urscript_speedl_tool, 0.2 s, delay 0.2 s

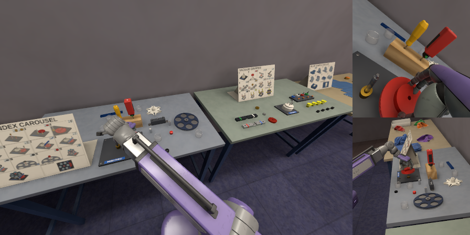R -282 551 445, 0 100 0, -14 0 99, 49, tips 15 14 122, 24 82 123, 6 73 122, -8 28 65, -17 31 57. Base. Camera 644, 0 67 74, 100 0 0

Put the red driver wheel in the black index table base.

speedl(in_tool([-0.004, -0.002, 0.023, 0.00, 0.00, 0.00]), a=5)
rq_move(162)
set_thumb([0.000, 0.000, 0.000])
set_index([0.000, 0.000, 0.000])
set_middle([0.000, 0.000, 0.000])
set_ring([0.000, 0.000, 0.000])
set_little([0.000, 0.000, 0.000])
set_base([0.000, 0.000, 0.00])
